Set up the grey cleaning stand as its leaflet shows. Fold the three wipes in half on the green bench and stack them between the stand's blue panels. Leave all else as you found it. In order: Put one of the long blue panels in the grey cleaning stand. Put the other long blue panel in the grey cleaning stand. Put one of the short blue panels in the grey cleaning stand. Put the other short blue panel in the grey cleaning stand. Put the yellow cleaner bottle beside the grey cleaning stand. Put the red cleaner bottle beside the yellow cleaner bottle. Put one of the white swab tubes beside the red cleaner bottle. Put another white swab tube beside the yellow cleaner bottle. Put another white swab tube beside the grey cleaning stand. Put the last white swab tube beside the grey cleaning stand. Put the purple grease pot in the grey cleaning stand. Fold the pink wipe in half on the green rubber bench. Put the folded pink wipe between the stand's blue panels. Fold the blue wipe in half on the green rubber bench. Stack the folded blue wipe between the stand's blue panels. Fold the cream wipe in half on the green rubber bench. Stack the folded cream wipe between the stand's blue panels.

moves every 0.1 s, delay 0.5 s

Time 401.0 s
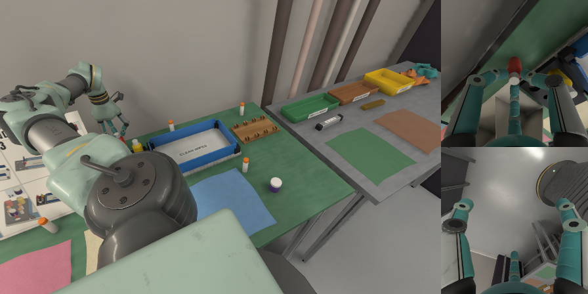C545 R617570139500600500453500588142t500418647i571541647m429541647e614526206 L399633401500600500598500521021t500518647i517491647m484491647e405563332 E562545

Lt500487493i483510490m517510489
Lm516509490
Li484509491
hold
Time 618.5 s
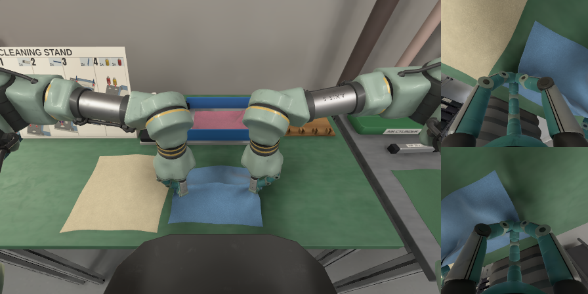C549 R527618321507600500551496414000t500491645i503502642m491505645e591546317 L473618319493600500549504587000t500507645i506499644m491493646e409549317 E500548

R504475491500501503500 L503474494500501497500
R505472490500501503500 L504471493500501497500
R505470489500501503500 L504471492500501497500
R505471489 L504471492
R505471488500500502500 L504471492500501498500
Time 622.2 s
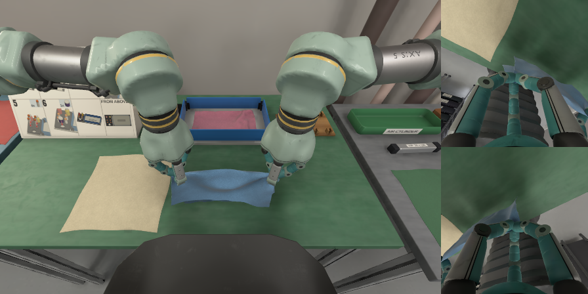C549 R532593312500600500549500413000t500491645i503502642m491505645e601532310 L477593313500600500551500586000t500507645i506499644m491493646e407535314 E500548

R500517503 L500517503
R500522505 L499521506
R500523508 L499523508
R501522511 L499522511
R500520514 L500520514
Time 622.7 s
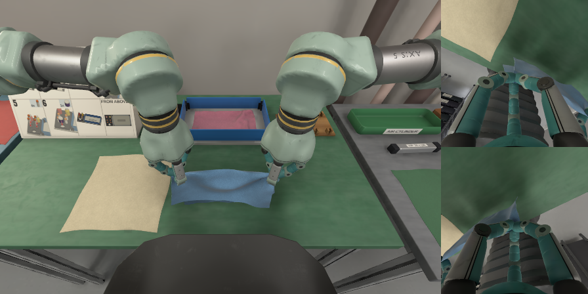C549 R532594312500600500549500413000t500491645i503502642m491505645e601533310 L477594313500600500551500586000t500507645i506499644m491494646e407536315 E500548

R500518517 L500519517
R500517519 L500517519
R500516521 L500517521
R500517521 L500516521
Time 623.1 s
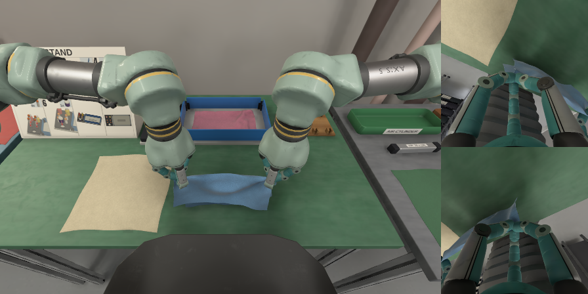C549 R532603315501600500549499413000t500491645i503502642m491505645e601538311 L477603316500600500551500586000t500507645i506499644m491494646e407541315 E500548

R500517520 L500517520
R500518520 L500518520
R500518520 L500518520
R500517520 L500517520
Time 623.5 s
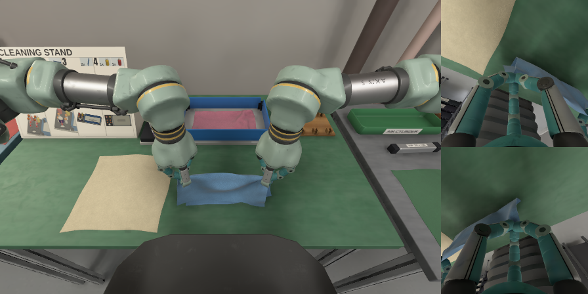C549 R532609321500600500549500413000t500491645i503502642m491505645e601542312 L477609322500600500551500586000t500507645i506499644m491493646e408545316 E500548

R500516519 L500516519
R500515517 L500515518
R500513516 L501514516
R500512514 L500512514
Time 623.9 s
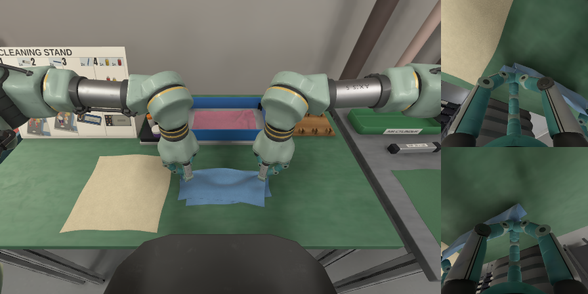C549 R532616329501600500549499413000t500491645i503502642m491505645e599546313 L477616329500600500551500586000t500507645i506499644m491493646e409549317 E500548

R500511513 L500510512
R500510511 L500510511
R500508510 L500509510
R500506508 L500507508
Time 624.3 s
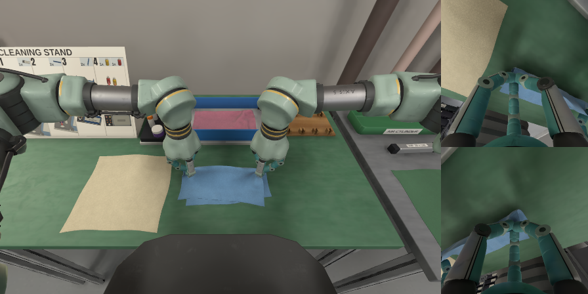C549 R532622336501600500549499413000t500491645i503502642m491505645e597550314 L477622337500600500551500586000t500507645i506499644m491493646e411553318 E500548

R500504506 L500503506
L500501502
hold
hold
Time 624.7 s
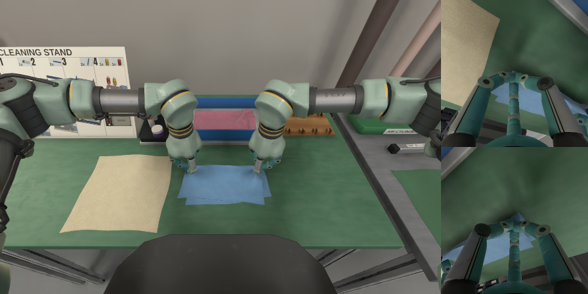C549 R532626341500600500549500413000t500491645i503502642m491505645e596552315 L477626341500600500551500586000t500507645i506499644m491493646e412555318 E500548

hold
R500492499 L500492499
R500484499 L500484500
R500473500 L500473500
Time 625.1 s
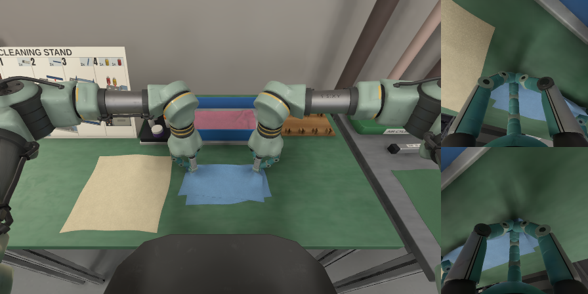C549 R532628343500600500549500413000t500491645i503502642m491505645e595553315 L477628344500600500551500586000t500507645i506499644m491493646e413556319 E500548

R500467500 L500466501
R500463501 L500463501
R500462502 L500462502
R500462504 L500463504
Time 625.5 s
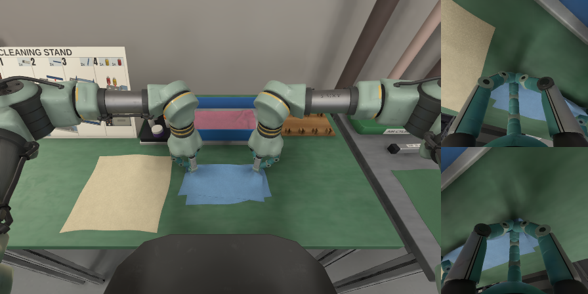C549 R532626343500600500549500413000t500491645i503502642m491505645e595552315 L477626344500600500551500586000t500507645i506499644m491493646e413555318 E500548

R499463506 L500463506
R499465506 L500465506
R499468506 L500468505
R500472504 L500472504
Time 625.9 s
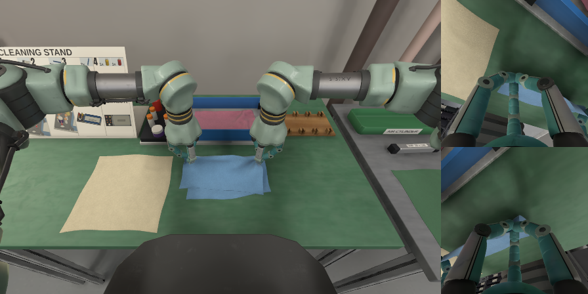C549 R533614344500600500549500413000t500491645i503502642m491505645e596544315 L477614345500600500551500586000t500507645i506499644m491493646e412547318 E500548

R500476503 L500476503
R500483501 L500482501
R500489500 L500488500
R500499496 L500499496
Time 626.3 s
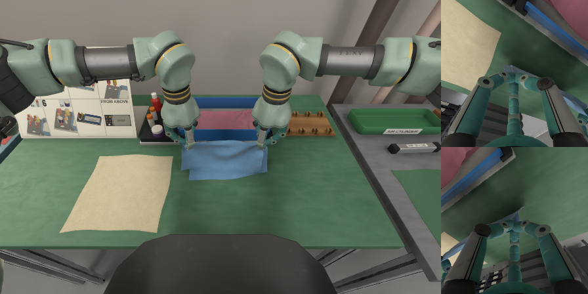C549 R532602346500600500549500413000t500491645i503502642m491505645e595537314 L478602347500600500551500586000t500507645i506499644m491493646e413539317 E500548

R500506492 L500507492
R500514488 L499515488
R500518486 L499518486
R500520484 L499520484
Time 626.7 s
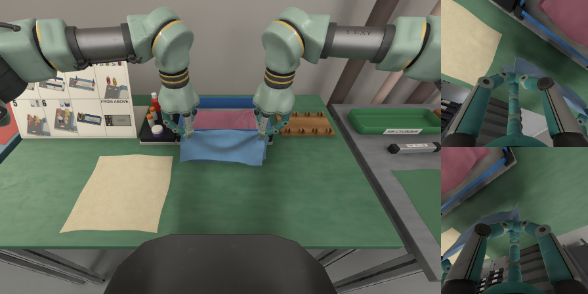C549 R532595347500600500549500413000t500491645i503502642m491505645e594533314 L478595348500600500551500586000t500507645i506499644m491494646e414534317 E500548

R500520483 L500520483
R500519482 L500519482
R500518480 L500518480
R500517479 L500517479
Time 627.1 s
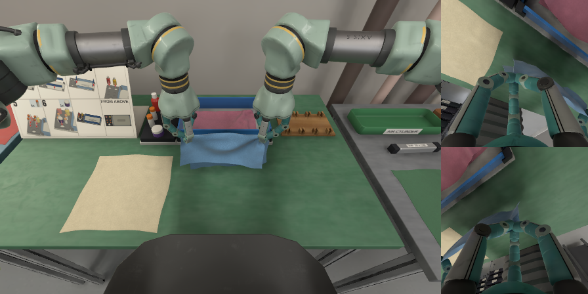C549 R532599344500600500549500413000t500491645i503502642m491505645e595535313 L477599345500600500551500586000t500507645i506499644m491494646e413537317 E500548

R500517478 L500517478
R499517478 L500517478
R499517478 L500517478
R500517479 L499517478
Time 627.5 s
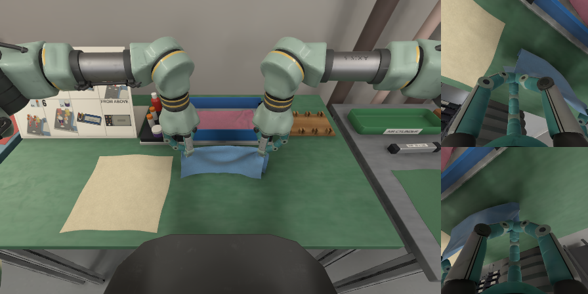C549 R532607338500600500549500413000t500491645i503502642m491505645e597540313 L477607339500600500551500586000t500507645i506499644m491494646e411542317 E500548

R500518479 L499518478
R500518479 L499518479
R500517479 L500517480
R500514481 L500514481
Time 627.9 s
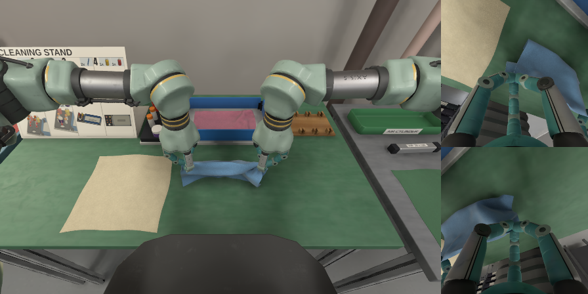C549 R532613331500600500549500413000t500491645i503502642m491505645e599544313 L477613332500600500551500586000t500507645i506499644m491494646e409546317 E500548

R500513483 L500513483
R500512484 L500511484
R500511485 L500511485
R499509486 L500510486
